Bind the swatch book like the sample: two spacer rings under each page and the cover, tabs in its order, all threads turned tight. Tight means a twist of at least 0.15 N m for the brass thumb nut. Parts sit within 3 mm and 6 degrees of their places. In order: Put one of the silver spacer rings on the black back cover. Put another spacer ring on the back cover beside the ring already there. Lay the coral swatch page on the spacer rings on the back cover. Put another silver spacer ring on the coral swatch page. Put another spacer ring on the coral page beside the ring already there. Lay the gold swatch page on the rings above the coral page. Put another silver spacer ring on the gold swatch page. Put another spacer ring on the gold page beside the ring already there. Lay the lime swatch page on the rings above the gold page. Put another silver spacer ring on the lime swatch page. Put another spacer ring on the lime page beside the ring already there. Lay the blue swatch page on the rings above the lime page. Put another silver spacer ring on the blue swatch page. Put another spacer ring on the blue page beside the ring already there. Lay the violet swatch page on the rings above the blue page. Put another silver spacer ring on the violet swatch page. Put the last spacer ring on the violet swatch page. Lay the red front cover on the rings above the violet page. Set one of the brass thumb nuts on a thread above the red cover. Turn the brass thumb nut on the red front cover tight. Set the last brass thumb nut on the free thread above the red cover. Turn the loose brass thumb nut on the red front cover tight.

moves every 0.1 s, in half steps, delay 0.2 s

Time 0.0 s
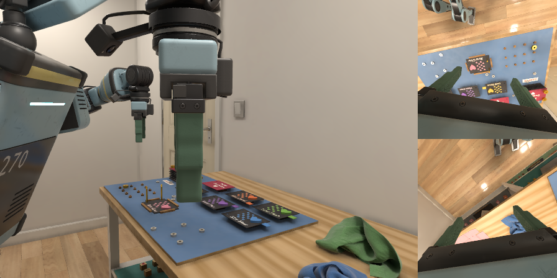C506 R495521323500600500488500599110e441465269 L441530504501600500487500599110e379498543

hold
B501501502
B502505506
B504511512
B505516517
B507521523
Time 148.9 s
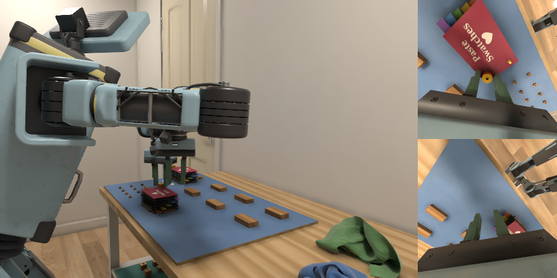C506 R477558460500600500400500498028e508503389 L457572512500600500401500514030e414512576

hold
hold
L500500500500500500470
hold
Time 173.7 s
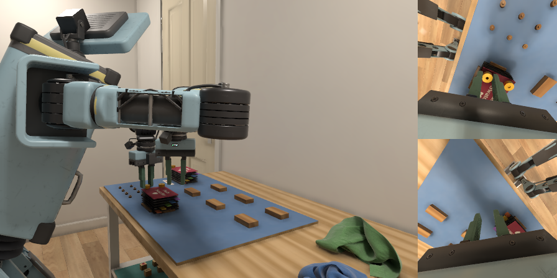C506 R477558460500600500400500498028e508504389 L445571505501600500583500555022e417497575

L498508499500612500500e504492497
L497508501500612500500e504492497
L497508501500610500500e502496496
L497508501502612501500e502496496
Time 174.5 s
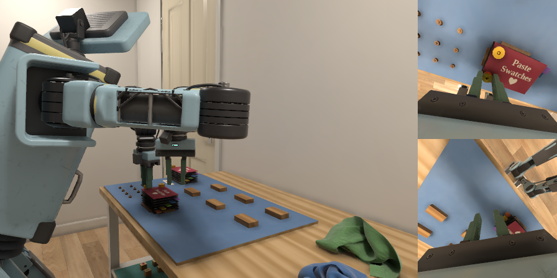C506 R477558460500600499400500498028e508504389 L445571505501600500556500417022e418493574

L496508503502612501500
L496508503501612503500
L496508503502610501500e504492497
L496508503502600501500e504492497
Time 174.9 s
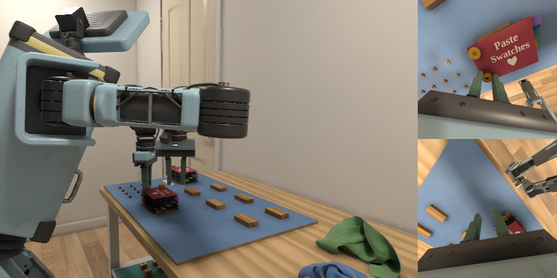C506 R477558460500600500400500498028e508503389 L445571505501600500466500406022e418491573

L496508503502584501500e503496499
L496508503501550503500e501498498
L498508504501518503500
hold
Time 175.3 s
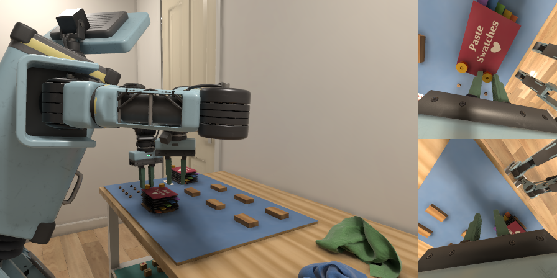C506 R477558460500600500400500498028e508504389 L445571505501600500420500440022e419490573

hold
L500500500500500500500
hold
hold
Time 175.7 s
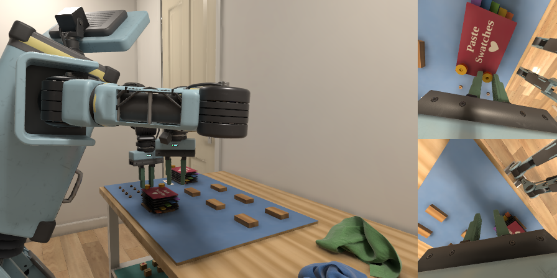C506 R477558460500600500400500498028e508503389 L445571505500600500419500441022e419490573

hold
L500500500500500500510
L500500500500500500509
hold
hold
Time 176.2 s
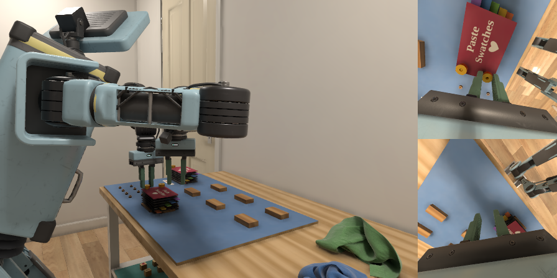C506 R477558460500600500400500498028e508503389 L445571505500600500419500441031e419490573

L500500500500498500500
L499504502500464500500
L498506504500420500500
L496504503500396500500e498506504
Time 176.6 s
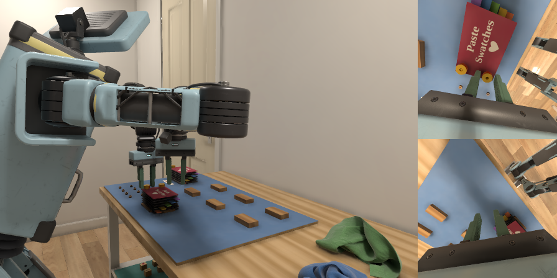C506 R477558460500600500400500498028e508503389 L445571505500600500421500438031e419490573

L497502501500390500500
L500502500500390500500
L500500500500390500500e499508502
L500500500500390500500
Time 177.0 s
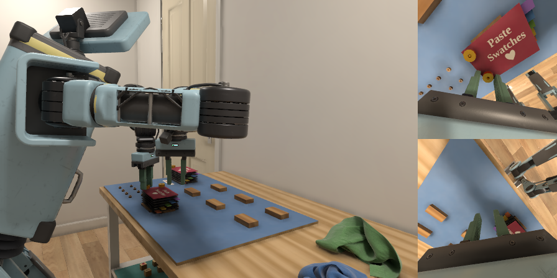C506 R477558460500600500400500498028e508503389 L445572505500600500476500403031e418492573

L501500498500390500500
L500500500500390500500e497508501
L500500500500390500500
L500502500500388500500e499508502
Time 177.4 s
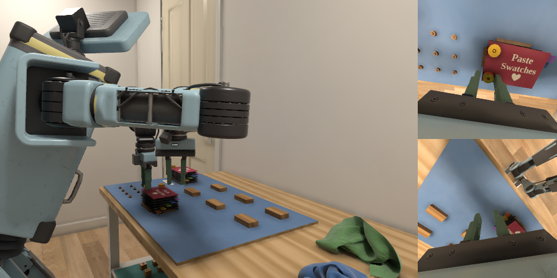C506 R477558460500600500400500498028e508503389 L445572505500600500564500423031e418494574

L498504499499390502500
L500498500500390500500
L500498500500390500500e496510503
L500500500500392500500
